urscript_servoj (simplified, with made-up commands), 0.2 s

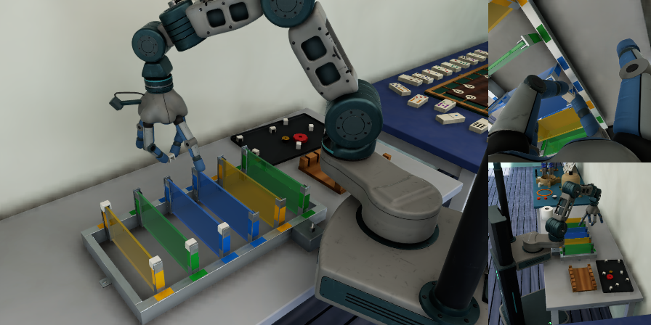R joints 31 -50 26 92 -4 65 120, 577 54 150, -7 1 -100, -13 -99 0, 12, tips 0 -15 156, 98 0 156, 0 16 157, -97 0 156. Torso joints 584. Base. Camera 0 741 692, 40 -74 -54, -87 -49 2
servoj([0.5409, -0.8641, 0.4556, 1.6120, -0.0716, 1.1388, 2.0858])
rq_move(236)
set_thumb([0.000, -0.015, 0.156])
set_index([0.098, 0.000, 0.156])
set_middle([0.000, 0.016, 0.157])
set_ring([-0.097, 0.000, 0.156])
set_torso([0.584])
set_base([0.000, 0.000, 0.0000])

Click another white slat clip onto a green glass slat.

servoj([0.4805, -0.8776, 0.5163, 1.5329, -0.1384, 1.1572, 2.3307])
rq_move(255)
set_thumb([0.000, 0.004, 0.145])
set_index([0.097, 0.000, 0.156])
set_middle([0.000, -0.016, 0.135])
set_ring([-0.098, 0.000, 0.156])
set_torso([0.586])
set_base([0.000, 0.000, -0.0003])
